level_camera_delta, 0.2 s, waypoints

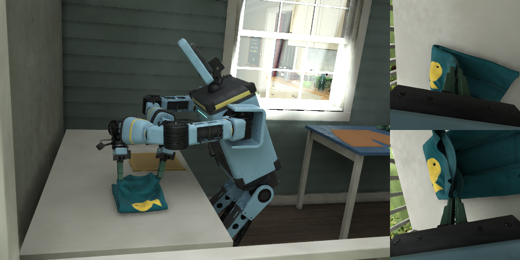R -107 608 1486, -12 89 -43, -33 37 87, 4. L -269 607 1429, 12 92 -36, -29 38 88, 5. Base. Camera 1514, 2 26 97, 100 -8 0

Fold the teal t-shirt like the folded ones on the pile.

R505500492500500500502 L505500491500500500502 B503491501
